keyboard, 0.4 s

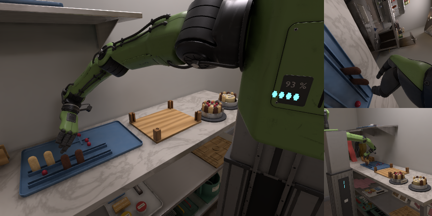R -400 384 533, -46 82 -34, 60 0 -80, 13, tips 15 27 124, 15 67 125, 6 44 74, -10 40 66. Base. Camera 1323, -1 39 92, 100 3 0

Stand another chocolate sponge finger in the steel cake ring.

> d1 f31
